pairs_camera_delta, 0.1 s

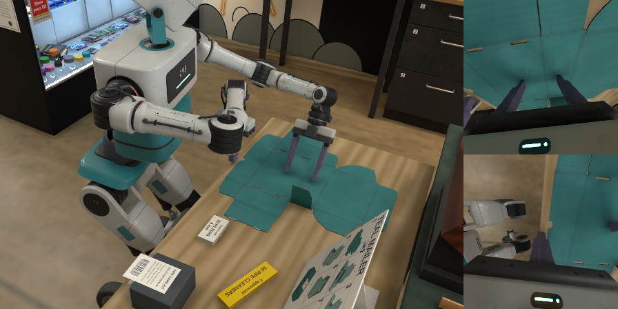R 4 10 1526, -3 80 59, 85 34 -41, 0. L 228 60 1474, -27 95 15, 88 31 -36, 84. Base. Camera 939, 4 -80 -60

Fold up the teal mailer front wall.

R: position x=+2 y=+1 z=+0 rotation rx=+0.2 ry=-0.1 rz=+0.0 | L: position x=+0 y=+11 z=+10 rotation rx=+0.7 ry=-0.1 rz=-0.4 grip=-1 | base forward=+0 left=+0 turn_left=+0.0
